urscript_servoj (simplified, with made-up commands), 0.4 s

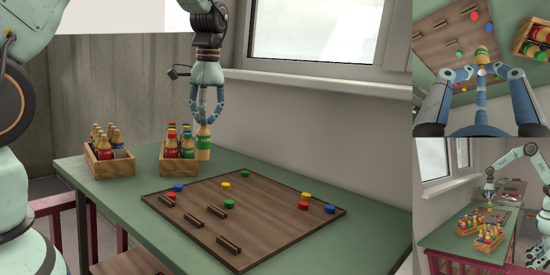R joints -9 19 97 -2 56 -23, 483 71 219, 0 -1 -100, 84 54 0, 12, tips 0 -13 146, 14 8 146, -11 6 146. Torso joints 272. Base. Camera -105 -475 382, 71 65 -26, 68 -73 6
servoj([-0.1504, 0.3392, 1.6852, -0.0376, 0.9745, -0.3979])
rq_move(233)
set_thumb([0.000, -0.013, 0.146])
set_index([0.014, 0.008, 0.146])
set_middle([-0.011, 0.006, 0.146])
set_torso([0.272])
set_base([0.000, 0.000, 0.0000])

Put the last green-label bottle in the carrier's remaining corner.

servoj([-0.3638, 0.3229, 1.6843, -0.0663, 1.0026, -0.3269])
rq_move(255)
set_thumb([0.000, 0.001, 0.139])
set_index([-0.004, -0.003, 0.135])
set_middle([0.007, -0.003, 0.135])
set_base([0.000, 0.000, 0.0001])
